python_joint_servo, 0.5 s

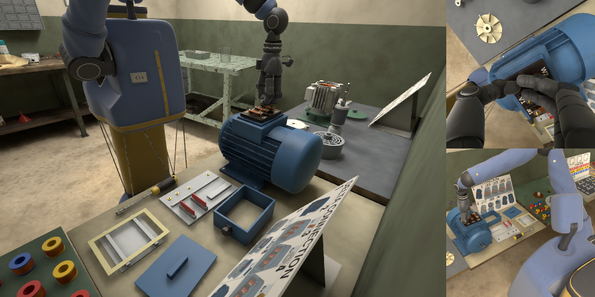R joints 145 -9 -131 99 -31 47 -130, 654 222 266, 0 0 -100, 89 -45 0, 0, tips 0 -12 158, 15 3 156, -15 13 161. Torso joints 506. Camera 1155 -418 534, -65 57 -51, 65 76 2
arm.servo_j([2.532, -0.155, -2.282, 1.725, -0.539, 0.818, -2.273])
arm.gripper.move(0.000)
arm.move_thumb(0.000, -0.012, 0.158)
arm.move_index(0.015, 0.003, 0.156)
arm.move_middle(-0.015, 0.013, 0.161)
torso.move(0.506)

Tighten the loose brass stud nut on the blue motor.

arm.servo_j([2.402, -0.069, -2.110, 1.706, -0.855, 0.741, -1.431])
arm.move_thumb(0.000, 0.010, 0.142)
arm.move_index(0.015, -0.008, 0.150)
arm.move_middle(-0.015, -0.010, 0.147)
